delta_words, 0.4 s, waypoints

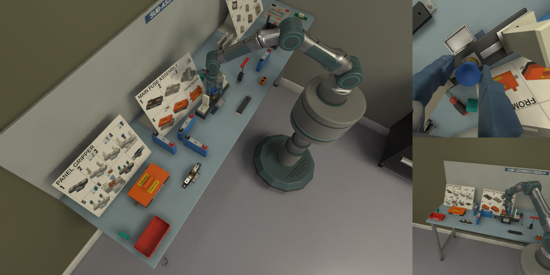R 88 1203 946, 0 100 0, -99 0 -15, 50. Base. Camera 1334, 5 88 47, 100 -6 0

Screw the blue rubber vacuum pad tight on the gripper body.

R right 13 near 17 tipnear 1 ccw 56 B500500500
